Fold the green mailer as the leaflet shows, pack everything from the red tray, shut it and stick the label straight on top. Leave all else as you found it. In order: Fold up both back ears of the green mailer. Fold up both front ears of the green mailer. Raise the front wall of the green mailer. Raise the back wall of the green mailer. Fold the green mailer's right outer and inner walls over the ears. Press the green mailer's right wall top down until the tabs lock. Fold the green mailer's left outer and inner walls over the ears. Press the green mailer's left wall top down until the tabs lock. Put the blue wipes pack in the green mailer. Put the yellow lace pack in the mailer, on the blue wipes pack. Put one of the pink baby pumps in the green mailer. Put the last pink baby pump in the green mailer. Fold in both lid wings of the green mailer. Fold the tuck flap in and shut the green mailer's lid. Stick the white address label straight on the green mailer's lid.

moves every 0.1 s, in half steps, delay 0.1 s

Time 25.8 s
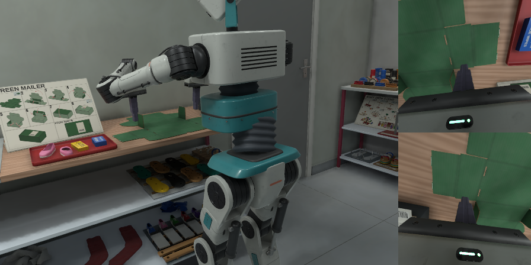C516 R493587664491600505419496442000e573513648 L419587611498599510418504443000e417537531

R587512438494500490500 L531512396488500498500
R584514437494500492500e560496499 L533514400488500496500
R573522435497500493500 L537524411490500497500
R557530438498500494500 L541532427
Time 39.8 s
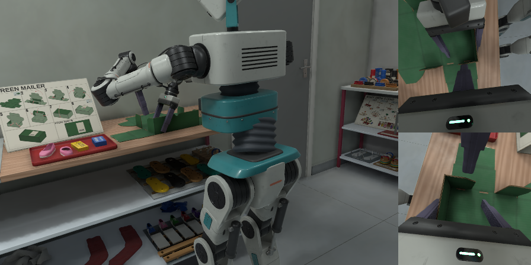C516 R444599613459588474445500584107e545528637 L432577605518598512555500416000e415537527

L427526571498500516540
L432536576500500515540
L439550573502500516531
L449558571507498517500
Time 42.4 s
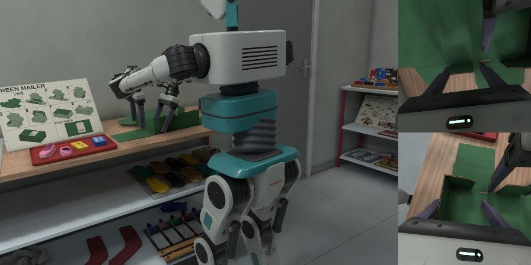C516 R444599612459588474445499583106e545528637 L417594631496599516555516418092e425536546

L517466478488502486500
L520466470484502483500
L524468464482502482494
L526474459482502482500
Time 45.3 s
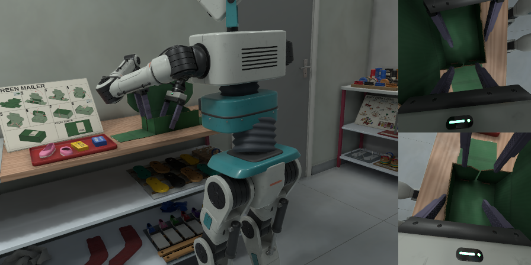C516 R455595617461588473444501583112e555525642 L433582609513599509555500416066e417537532

R556420542499498498488
R546410539499496498500
R543414541502492499460
R553434550512470502460
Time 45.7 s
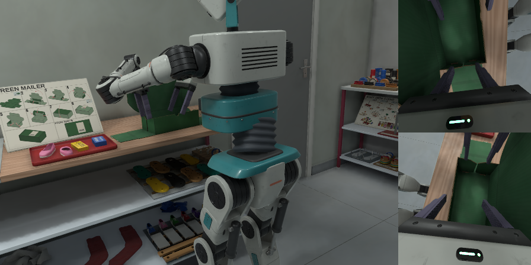C516 R468578626461588473443501582102e569517647 L433582609513599509555500416066e417537532

R567456559523446504480e539472506 Le501512493
R573478563528432504500e538482504
R573494561530426505500e536492503
R573504561533424506500e538496502
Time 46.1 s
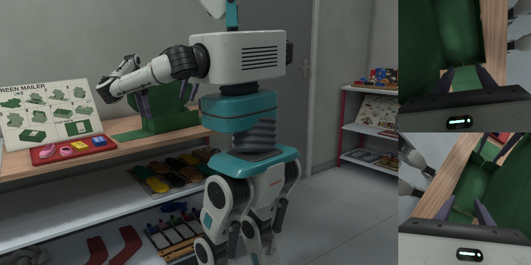C516 R482567638468591474419488558060e578512648 L433582609513599509555500416066e417537532

R571504562533422506500e541496500
R571502562533422506500e543498500
R572502564533424506500e547498498
R574510565534424503500e546496496
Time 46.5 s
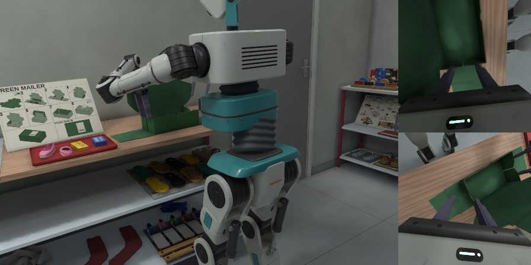C516 R498567651477595481403476500060e587511648 L433582609513599509555500416066e417537532

R572520564532428500460
R565546558527448493460
R557574548521470487460
R548588537517486482460
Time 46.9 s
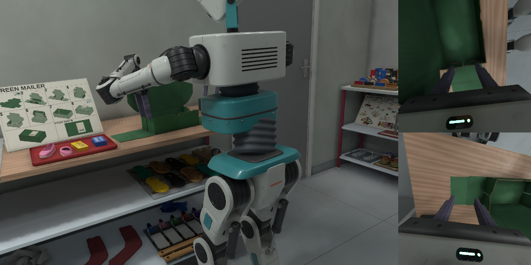C516 R514572664483598494416482449059e597512647 L433582609513599509555500416066e417538532

R538586530514496481463
R525566520510502487500
R516542513507502491500
R507522508
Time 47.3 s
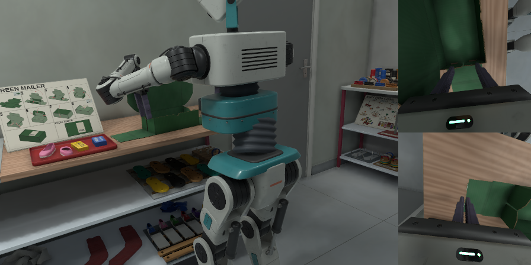C516 R523589670495600503418497443000e598517647 L433582609513599509555500416066e417538532

hold
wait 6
R496502502
hold
hold
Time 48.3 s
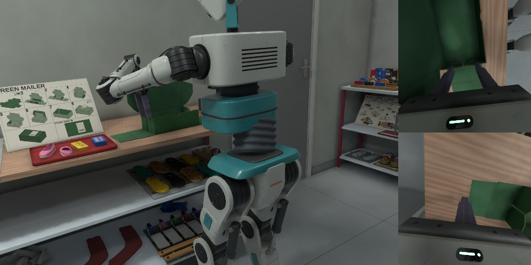C516 R524592671497600505418500443000e598518647 L433582609513599509555500416066e417538532

hold
R498528501
R500552500
R500552500
R496534500
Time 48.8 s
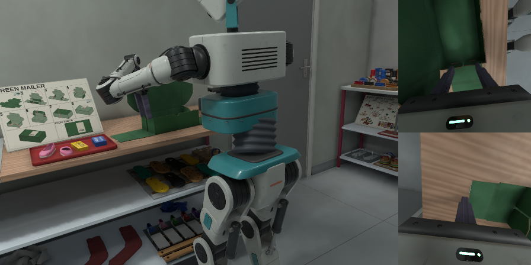C516 R524597671497600504418500443000e597520647 L433582609513599509555500416066e417538532

R490518496
R486508493499500503500
R484504492494500507500
R483498490487500516500
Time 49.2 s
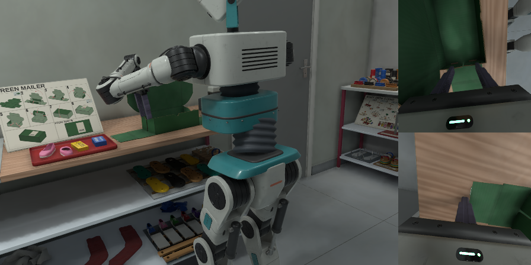C516 R524601671497600505417501444000e597521647 L433582609513599509555500416066e417538532

R491494495478498531500
R491492495469496545500
R489488494463496552500e561518479
R487484495461500553500
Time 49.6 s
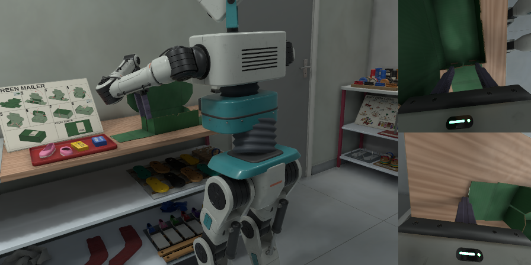C516 R523600670477597490421476444000e605524645 L433582609513599508555500416066e417538532

R484482493456516546500
R482484492450530536500
R476480488452528526500
R472478485461520520500
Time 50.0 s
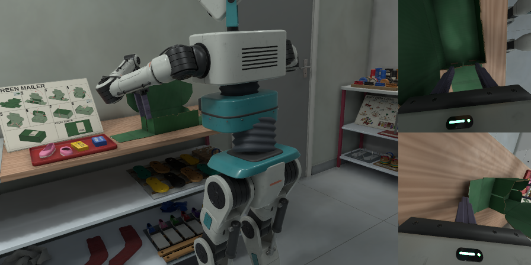C516 R522596669445576467431435467000e612529641 L432582608512599508555500416066e417537532

R469478482473510513500
R471482482482504509500
R480490489492502506500
hold
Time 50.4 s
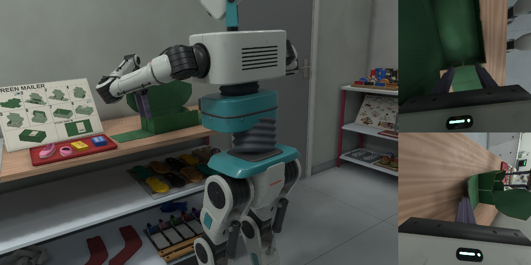C516 R517592666433561458437423488000e611533641 L432582608513599508555500416066e417537532

hold
hold
R487478495498500505500
R476458488499498507530
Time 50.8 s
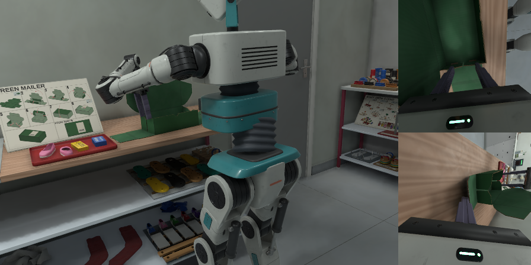C516 R516591665432560458438422489000e612533641 L432582608512599508555500416066e417537532

R472462485500496506500
R473474487504494505540
R471486486508494503540
R466490481512492504540
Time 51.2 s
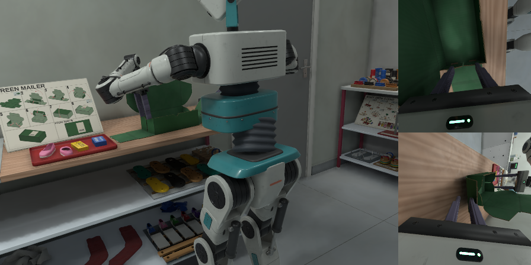C516 R511583662431557456442420486038e612532641 L432582608512599508555500416066e417537532

R460492475516490502500e490490506
R452492472520486502500e482488509
R448494467521484504500
R447494466520486502489
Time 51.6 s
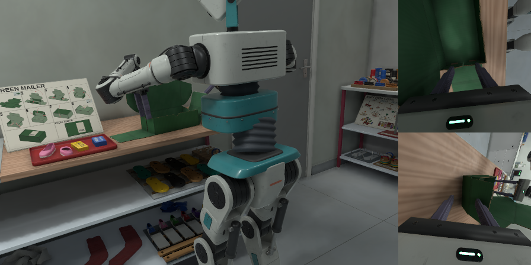C516 R502580657433561459446421470067e609530642 L432582608512599508555500416066e417537532

R447496459513490501500
R445498460504494500500
R463502472
L505534502
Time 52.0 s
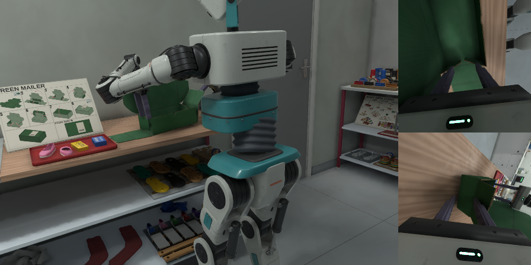C516 R493578651434564460449423461055e605530644 L432582608512599507555500416068e417537532

R489504489
hold
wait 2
R498506501499496498505 L503534503500500500505
R508508510499498498509
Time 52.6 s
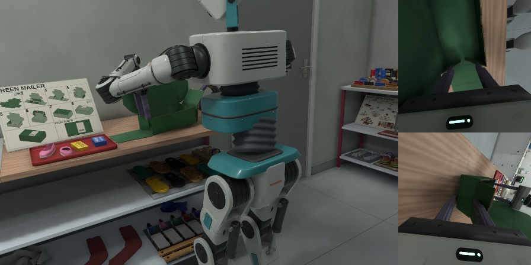C516 R493578650434564460449423461055e604530644 L432582608512599507555500416068e417537532

R521512519495502498500 L498534501
R530512526490506497510 L493534499
R530514525488508498500 L488534498
R524514522488508496500 L487536495
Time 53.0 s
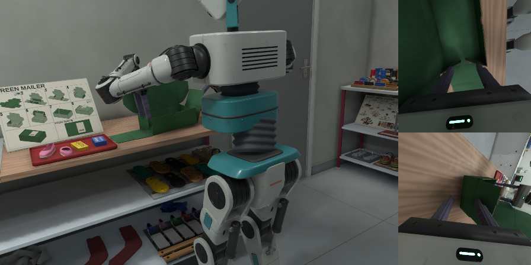C516 R498580654434563459448422465065e606530644 L432582608513599509554500416071e417537531

R512508514490506497500 L487536495
hold
R497504503
hold
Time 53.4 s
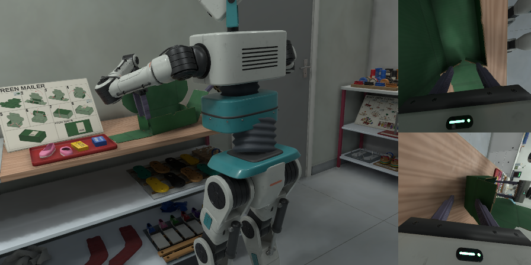C516 R501581656433561458446421471065e607531643 L431582608513599510554501416071e416537530

R496504502
R496510500 L497536497
R492516497 L502536499
R484510492504498500500 L505536502
R478500488509494501500 L506534504
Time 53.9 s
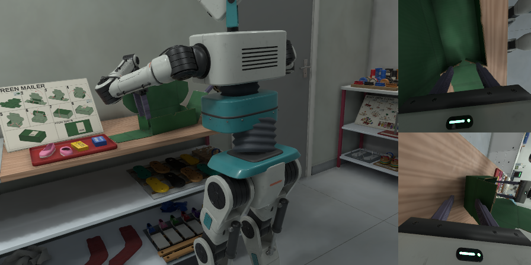C516 R500583656433561458446421471065e607532643 L432582609513599510554502416071e417537531

R468492481512492502500e489490505
R462488477512492502490e481490508
R459488474507494501500e479494507
R460492475e479494507
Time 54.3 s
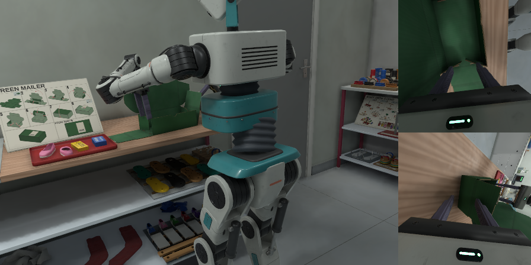C516 R494581651434564460449423462065e604531644 L432582609512599509554501416072e417537532

R474496485e487494505
R490500497e496500502
R497502503500500500500
hold
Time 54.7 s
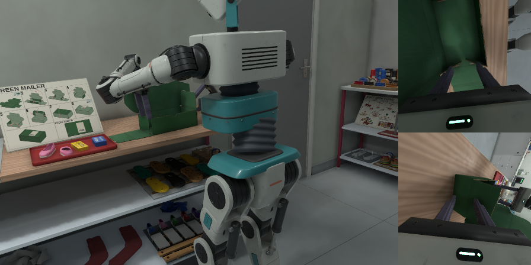C516 R489579648435564460449423461055e601530645 L433582609512599509554501416072e417537532

hold
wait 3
R497506503
hold
hold
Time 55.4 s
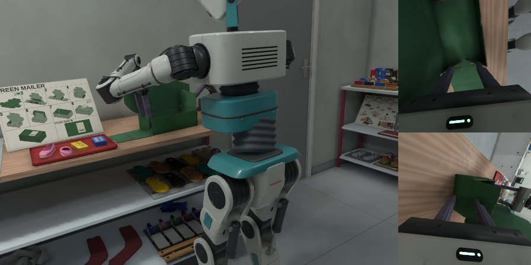C516 R489580648434564460449423461055e601530645 L433582609512599509554501416072e417537532

hold
R474502489499500498484
R454502473499498498482
R457506474503498497500
R469512482505500496500 L501534502497498499500
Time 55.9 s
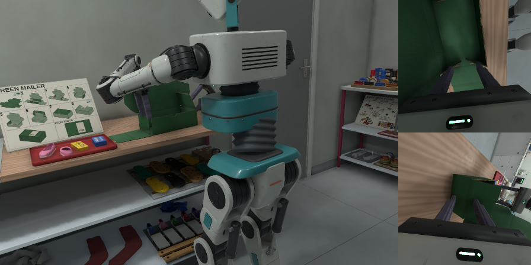C516 R485580645435564459449424460055e598530645 L433582609512599509554501416072e417537532

R478522488505502491500
R486534493507502486500
R493534499509500485500
R493530499510500483504
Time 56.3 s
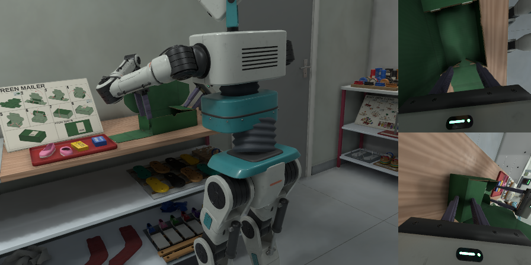C516 R481582643439569462445428458038e594529646 L433582609512599509554501416072e417537532

R492534497514500477500
R491532495519502473506
R492526497523502467500
R493528499527502461500 L498534501498498501496
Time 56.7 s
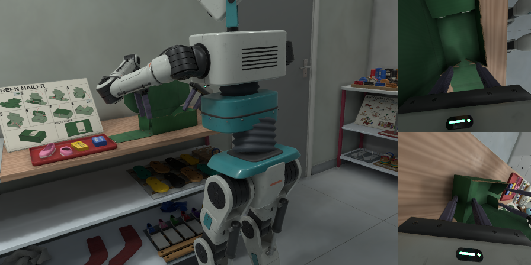C516 R480586642449581470435441452044e588525648 L433582609513599509554500416072e417537532

R493534499530502457500e406452498
R494536500531502455500 L500534500
R496538502530504457500
R497540503526504463494 L499534498
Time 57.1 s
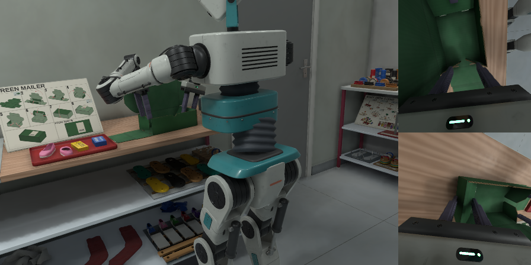C516 R479592641476596489422474444044e569516647 L433582609513599509554500416072e417537532

R500532506518502475500 L500534500
R502522510511500485478
R506514510505500491500
R504508509501500497475
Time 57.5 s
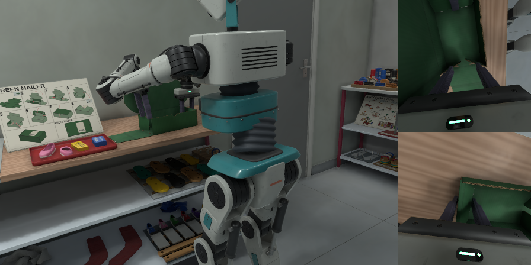C516 R480598642496600503418499443033e556514643 L433582609513599509555500417070e417537532

R506508510
R506508510500500496490
R503510512500500489490
R499510513497500486493
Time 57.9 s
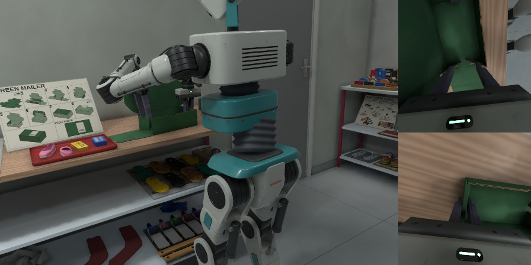C516 R482598644496600503418498443013e557514644 L433582609513599509555500417070e417537532

R502510510495502487494
R500506506497502493489
hold
hold
hold
